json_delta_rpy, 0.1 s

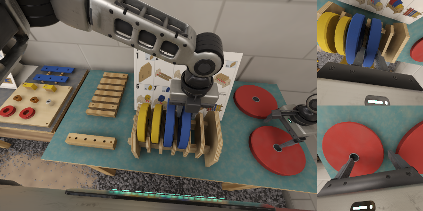R 369 -452 58, 0 0 -100, 98 20 0, 99. L 334 -64 221, 1 0 -100, -4 -100 0, 32. Base. Head 4 56. Camera 111 5 589, 56 4 -83, 7 -100 0

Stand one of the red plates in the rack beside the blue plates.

{"right": {"position": {"x": 0.0, "y": 0.0, "z": -6.0}}}
